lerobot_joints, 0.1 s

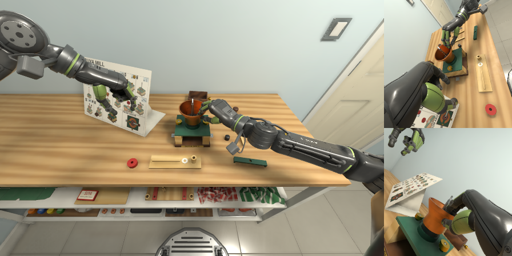R joints 64 54 -76 123 -2 -23 78, 501 -38 158, 52 55 -65, 48 44 76, 0, tips 15 39 124, 23 53 125, 5 54 125, -10 43 56, -22 42 51. L joints 102 63 -76 106 115 -77 -18, 430 212 244, 0 0 -100, -43 90 0, 22, tips 15 -21 125, 15 -73 126, 7 -43 74, -10 -40 66, -21 -39 59. Torso joints 408. Base. Head 0 46. Camera 103 1 498, 70 0 -72, 0 -100 0
{"right_j1.pos": 64.1, "right_j2.pos": 53.8, "right_j3.pos": -76.0, "right_j4.pos": 122.9, "right_j5.pos": -2.4, "right_j6.pos": -22.9, "right_j7.pos": 77.9, "right_grip.pos": 0, "right_thumb_x.pos": 14.8, "right_thumb_y.pos": 39.4, "right_thumb_z.pos": 124.0, "right_index_x.pos": 23.4, "right_index_y.pos": 53.1, "right_index_z.pos": 125.5, "right_middle_x.pos": 5.3, "right_middle_y.pos": 54.1, "right_middle_z.pos": 125.2, "right_ring_x.pos": -10.0, "right_ring_y.pos": 43.1, "right_ring_z.pos": 55.8, "right_little_x.pos": -21.8, "right_little_y.pos": 41.7, "right_little_z.pos": 51.3, "left_j1.pos": 102.4, "left_j2.pos": 63.1, "left_j3.pos": -76.0, "left_j4.pos": 106.0, "left_j5.pos": 114.5, "left_j6.pos": -76.7, "left_j7.pos": -17.6, "left_grip.pos": 23, "left_thumb_x.pos": 15.0, "left_thumb_y.pos": -20.9, "left_thumb_z.pos": 124.5, "left_index_x.pos": 15.4, "left_index_y.pos": -73.0, "left_index_z.pos": 125.8, "left_middle_x.pos": 6.6, "left_middle_y.pos": -43.3, "left_middle_z.pos": 74.4, "left_ring_x.pos": -9.8, "left_ring_y.pos": -40.3, "left_ring_z.pos": 65.9, "left_little_x.pos": -21.4, "left_little_y.pos": -38.7, "left_little_z.pos": 59.1, "t1.pos": 407.6, "forward.pos": 0.0, "left.pos": 0.0, "turn_left.pos": 0.0, "pan.pos": 0.1, "tilt.pos": 45.7}

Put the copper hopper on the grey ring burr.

{"right_j1.pos": 62.5, "right_j2.pos": 53.6, "right_j3.pos": -75.2, "right_j4.pos": 122.9, "right_j5.pos": -3.7, "right_j6.pos": -22.7, "right_j7.pos": 78.1, "right_grip.pos": 0, "right_thumb_x.pos": 17.8, "right_thumb_y.pos": 57.8, "right_thumb_z.pos": 116.8, "right_index_x.pos": 21.4, "right_index_y.pos": 44.0, "right_index_z.pos": 122.0, "right_middle_x.pos": 5.3, "right_middle_y.pos": 44.5, "right_middle_z.pos": 120.2, "right_ring_x.pos": -10.1, "right_ring_y.pos": 43.4, "right_ring_z.pos": 55.6, "right_little_x.pos": -21.4, "right_little_y.pos": 41.6, "right_little_z.pos": 51.3, "left_j1.pos": 102.4, "left_j2.pos": 63.1, "left_j3.pos": -76.0, "left_j4.pos": 106.0, "left_j5.pos": 114.5, "left_j6.pos": -76.7, "left_j7.pos": -17.6, "left_grip.pos": 23, "left_thumb_x.pos": 15.3, "left_thumb_y.pos": -20.7, "left_thumb_z.pos": 124.5, "left_index_x.pos": 15.4, "left_index_y.pos": -73.6, "left_index_z.pos": 125.8, "left_middle_x.pos": 6.6, "left_middle_y.pos": -43.4, "left_middle_z.pos": 74.1, "left_ring_x.pos": -9.8, "left_ring_y.pos": -40.2, "left_ring_z.pos": 66.0, "left_little_x.pos": -20.6, "left_little_y.pos": -38.9, "left_little_z.pos": 58.4, "t1.pos": 407.6, "forward.pos": 0.0, "left.pos": 0.0, "turn_left.pos": 0.0, "pan.pos": 0.1, "tilt.pos": 45.7}
